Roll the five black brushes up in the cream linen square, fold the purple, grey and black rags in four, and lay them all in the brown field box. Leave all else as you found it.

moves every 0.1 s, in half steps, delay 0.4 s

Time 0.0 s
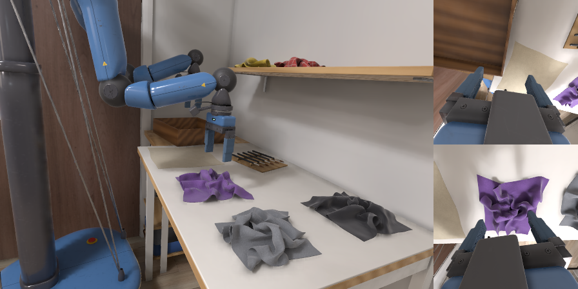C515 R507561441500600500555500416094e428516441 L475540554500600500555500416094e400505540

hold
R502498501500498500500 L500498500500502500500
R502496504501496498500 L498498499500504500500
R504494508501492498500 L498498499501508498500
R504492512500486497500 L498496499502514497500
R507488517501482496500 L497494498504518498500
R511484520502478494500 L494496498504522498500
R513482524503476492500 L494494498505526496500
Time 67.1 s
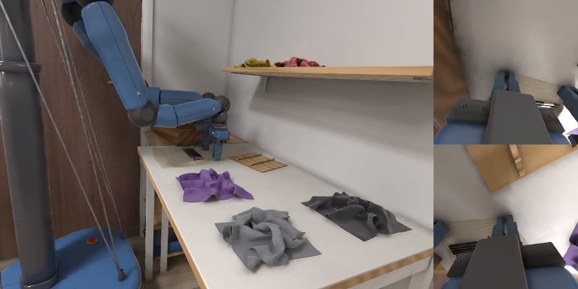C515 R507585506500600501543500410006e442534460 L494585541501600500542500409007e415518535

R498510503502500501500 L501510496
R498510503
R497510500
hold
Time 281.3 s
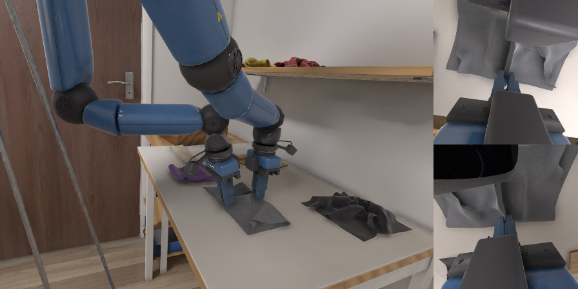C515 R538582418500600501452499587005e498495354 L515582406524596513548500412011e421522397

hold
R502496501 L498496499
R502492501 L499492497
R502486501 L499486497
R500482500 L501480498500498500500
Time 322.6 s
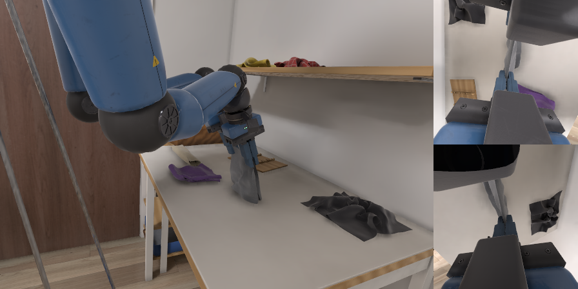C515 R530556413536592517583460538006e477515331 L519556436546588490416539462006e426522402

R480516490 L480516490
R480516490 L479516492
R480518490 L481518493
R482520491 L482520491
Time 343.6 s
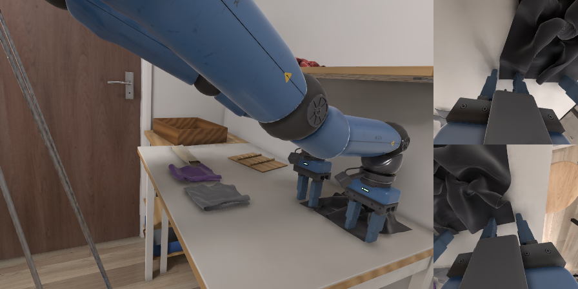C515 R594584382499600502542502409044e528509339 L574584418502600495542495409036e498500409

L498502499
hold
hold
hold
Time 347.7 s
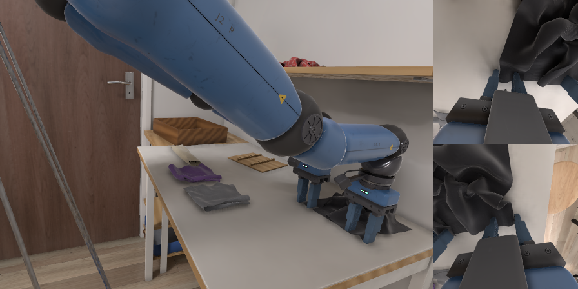C515 R594585382499600502543502410038e528515339 L574585418502600496542496409031e496509409

L502510496
R499508497
L502508496
R501510498
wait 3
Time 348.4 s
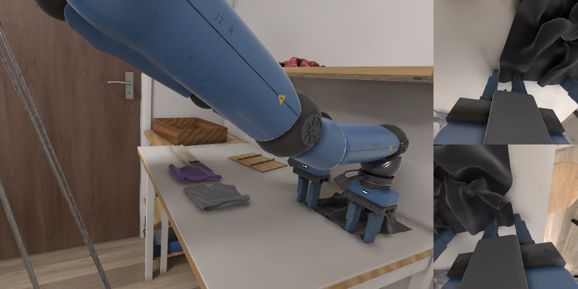C515 R594585382500600502543502410038e527515339 L574585418502600496542496409031e497508409

R499508497
hold
hold
R499510497
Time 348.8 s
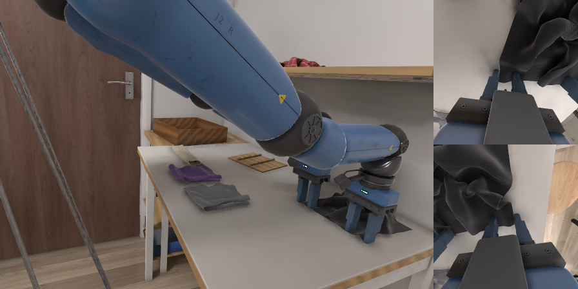C515 R594585382499600502543502410038e528515339 L574585418502600496542496409031e496509409

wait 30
R499508497500500500492 L502508496498500499494
hold
R501510498497500501500
hold
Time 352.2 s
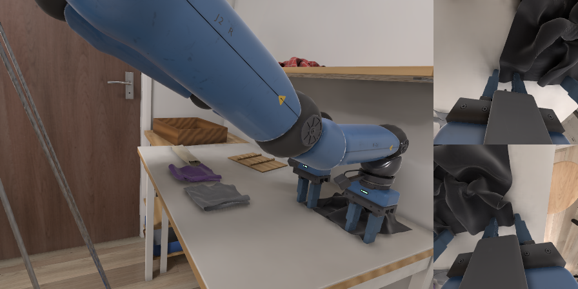C515 R594585382499600502543502410038e527515339 L574585418502600496542496409031e496509409

hold
R499510497
R499510497500500500494 L502508496497500501494
hold
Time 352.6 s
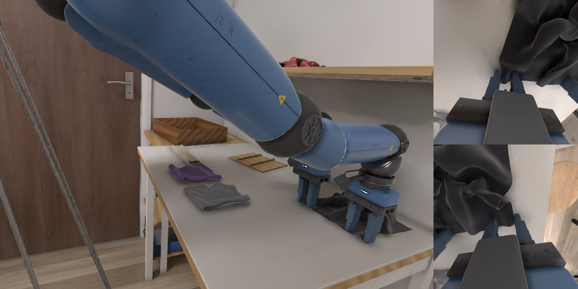C515 R594585382499600502543502410038e527515339 L574585418502600496542496409026e496509409

L501510498
hold
R499512497497500501493 L501510498500500500495
hold
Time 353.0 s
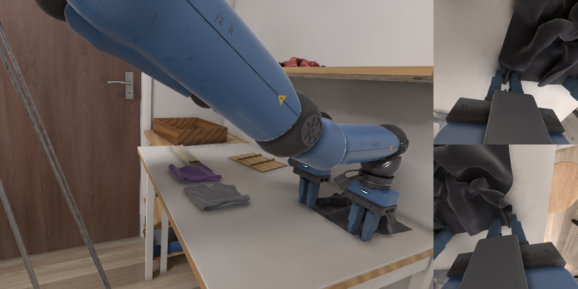C515 R594585383500600503543503410025e527515339 L574585418502600495542495409020e497508409

hold
R499510497 L498510499
R499510497499500502494 L498510499500500500495
hold
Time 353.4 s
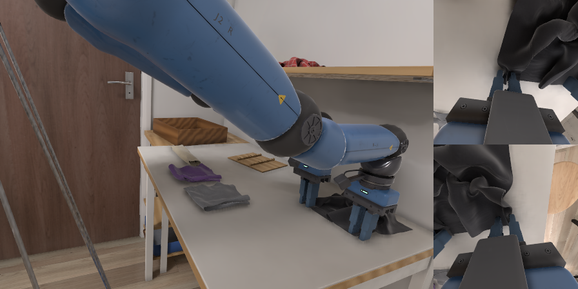C515 R594585383500600502543502410018e527515339 L575585418502600496542495409015e497508409

hold
R499510497498500499500 L497512501
R499512497498500499495 L497512501499500502497
hold
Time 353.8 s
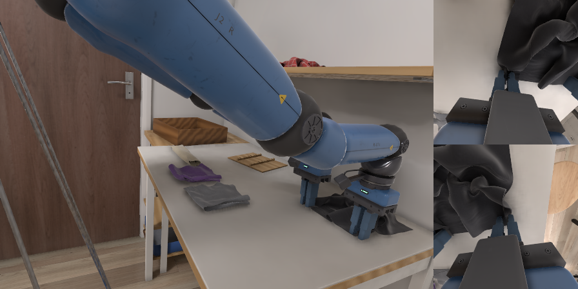C515 R594585382499600502543503410012e528515339 L575585417503600495542495409010e496509409

hold
hold
R499510497
hold
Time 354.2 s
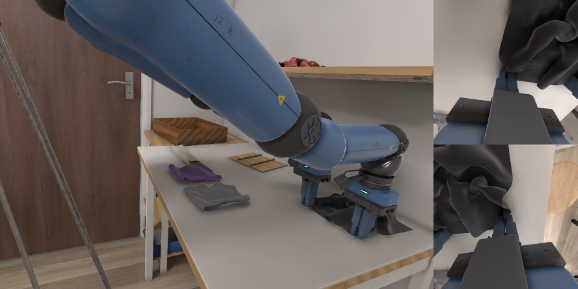C515 R594585382500600502543502410007e527515339 L575585417503600495542494409006e496509409

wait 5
R498512499
hold
R498510499
hold
hold
hold
hold
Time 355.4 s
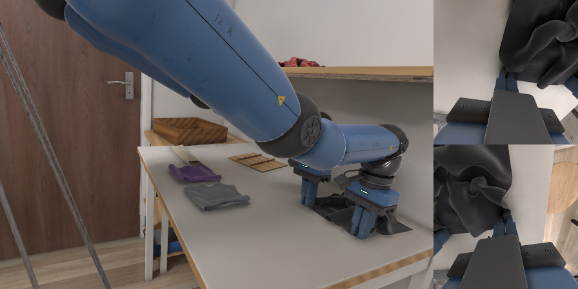C515 R594585382500600502543502410007e527515339 L575585417503600495542494409006e496508409

hold
hold
hold
R500512500
hold
R498510499
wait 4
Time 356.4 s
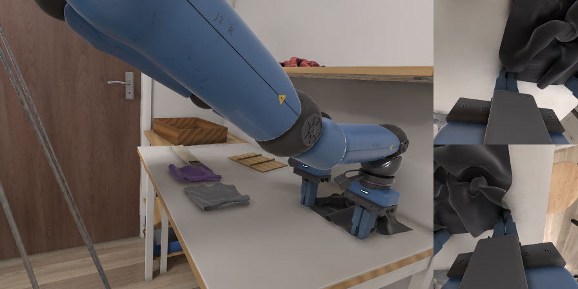C515 R594585382500600502543502410007e527515339 L575585417503600495542494409006e496508409

hold
hold
hold
hold
hold
R498512499
hold
R498510499
hold
hold
hold
hold
hold
R498512499
hold
R498510499
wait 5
R498512499
hold
R498510499
hold
hold
hold
hold
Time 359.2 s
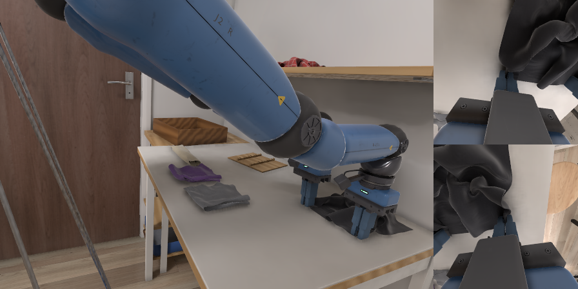C515 R594585382500600502543502410007e527515339 L575585417503600495542494409006e496508409

R498508499 L497508501502500501500
R498504499 L497504501
R497496496500502500500 L497496501504500502500
R497490496501502498500 L496490500506500501495
R497482496502500496495 L496482498507500499500
R496480495 L496478498505500498500
R494480495500500496500 L495478497505500496500
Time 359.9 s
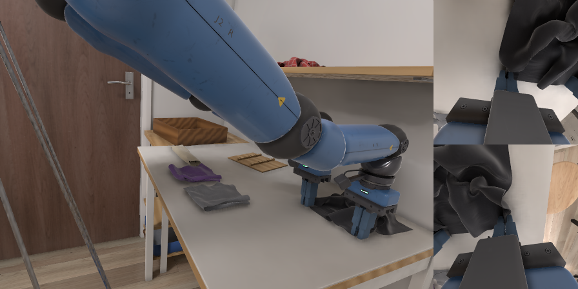C515 R594585382500600502543502410006e527516339 L575585417503600495542495409005e496510409

R493482492501500494500 L492480494505500494500
R488480487504500493500 L487482491506500492500
R484478483505500491500 L483478489505500491500
R480478478504500488500 L478478486505500489500
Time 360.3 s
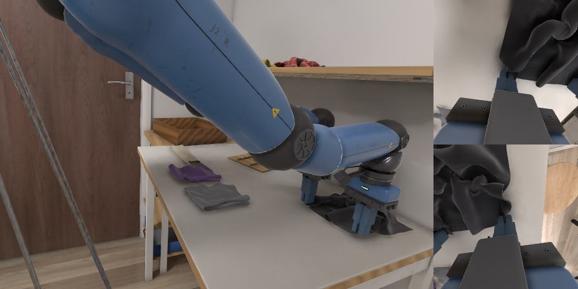C515 R593582381501600503542502409005e525520338 L574582417503600500542499409003e493514407

R478478477504500488500 L476476485505500489500
R476478477504502488500 L474478485505500489500
R474478476504502488500 L472478484507500490500
R472480475504500488500 L473480482506498492500
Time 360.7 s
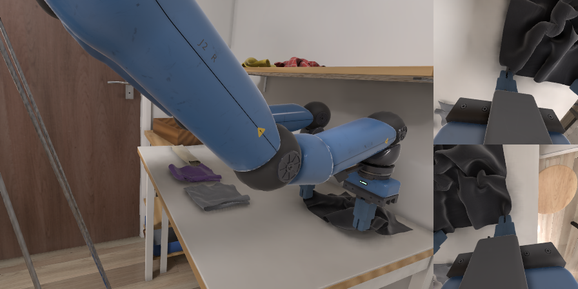C515 R591577379507600505542502409002e519528334 L571577416509600504542499409003e487523405

R473480473503500490500 L475482483505498491500
R472482475505500491500 L471484483505500491500
R470484476505500491500 L469484482505500491500
R467484472505500491500 L466482478505500491500
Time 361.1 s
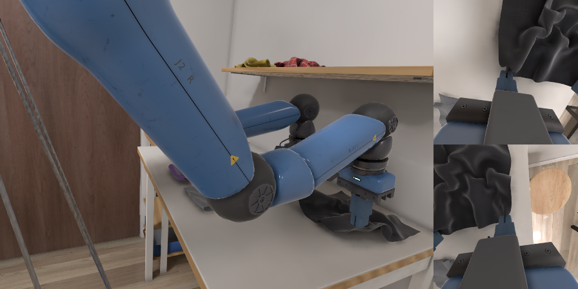C515 R587573374516598508542500409002e510537328 L567573413517598507542500409003e478533402

R464482470505500491500 L463482476505500491500
R460484468504500493500 L461482476504500493500
R460484468502500492500 L458484476504500493500
R462486469502500492500 L460486477504500493500
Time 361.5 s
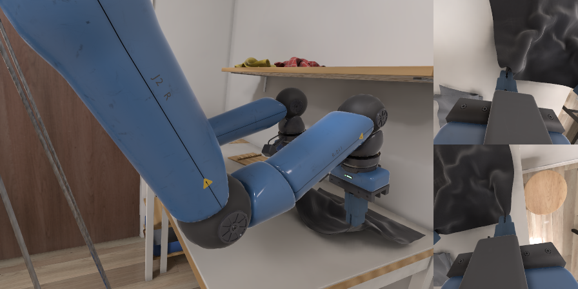C515 R580569369523597511542500409002e502543323 L560569409524597511543500410003e470539399

R463486472504500493500 L463486479504500493500
R468488475503500495500 L467488481504500493500
R474490480503500495500 L473490482503500495500
R482494486 L481494488
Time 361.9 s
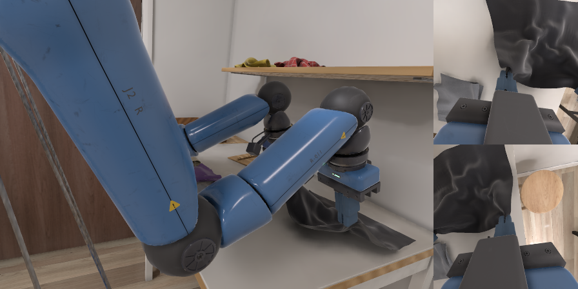C515 R571564361531594514542500409002e493548317 L551564403531594515543500410003e461544396

R488496492501500498500 L488496494501500498500
R493498496
R498500499
hold
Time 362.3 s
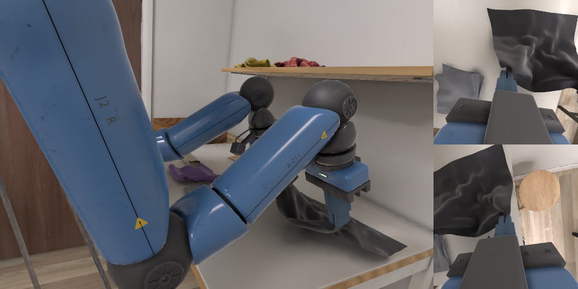C515 R564562356535592516542500409002e486552312 L544562399536592517543500410003e454548394

hold
hold
R500498500
R500490500 L500492500
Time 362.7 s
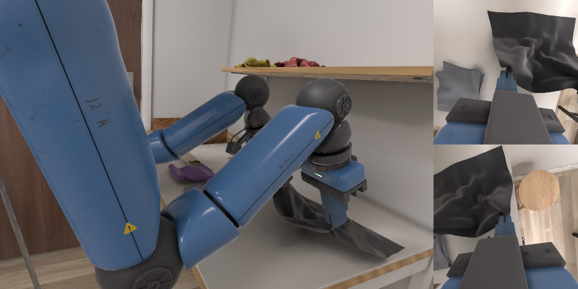C515 R562561354536592517542500409002e484552311 L542561398536592517543500410003e452549394

R500478500e502484501 L500480500e503482499
R500468500e500466500 L500466500e500466500
R500458500e500458500 L498456499e501456498
R498450499e504458502 L498450499e505456498
R498448499e505458503 L500450500e505458498
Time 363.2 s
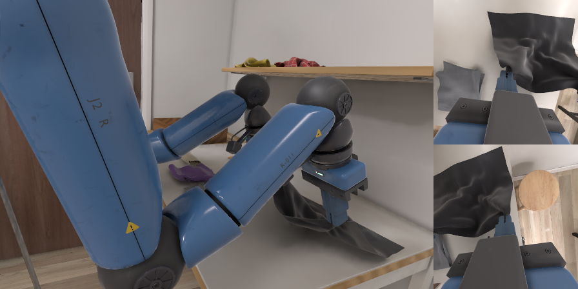C515 R562560354536592517542500409002e484552312 L542560398536592517543500410003e453548394

R500456500e502460501 L500456500e503460499
R500460500e500460500 L500460500e500460500
R500460500e500460500 L500460500e500460500
R500462500e498460499 L500462500e500460500
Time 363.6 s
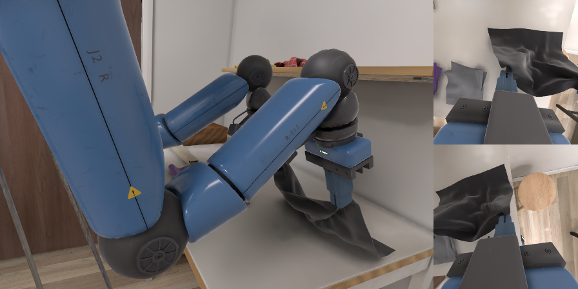C515 R562550354536592517542500409002e485544312 L542550398536592517543500410003e453540394

R500462500e498460499 L498460499e500460500
R498460499e498460499 L498460499e500460500
R498460499e500460500 L500460500e500460500
R500460500e500460500 L500462500e500460500
